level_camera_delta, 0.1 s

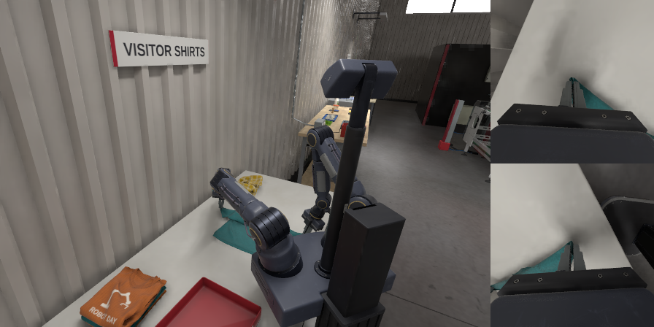R 348 851 1117, -22 96 14, 50 23 -83, 5. L -111 850 1351, -8 99 12, 100 7 6, 2. Base. Camera 889, 2 39 92, 100 -4 0

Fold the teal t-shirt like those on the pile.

R498493497499500500502 L498493497500499500498 B500500500
